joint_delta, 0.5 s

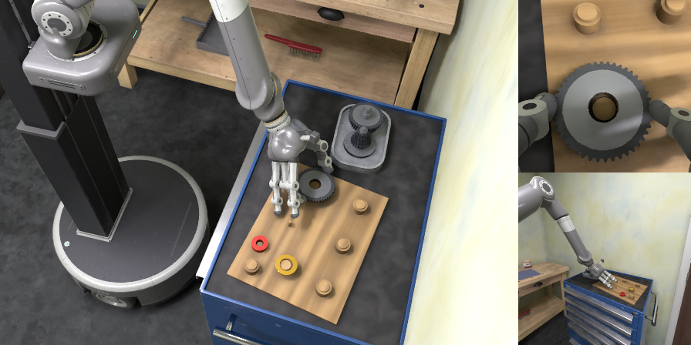R joints -10 45 -20 115 13 -17 109, 691 -133 43, 57 -27 -77, -41 -91 2, 90, tips 0 -59 176, 30 110 168, 0 54 178, -30 110 168. Torso joints 925. Base. Camera 739 -867 1210, -13 52 -84, 97 25 0

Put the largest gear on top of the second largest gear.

R497493497503500505497485t500526497i500489506m500461492r500489507 B500500500
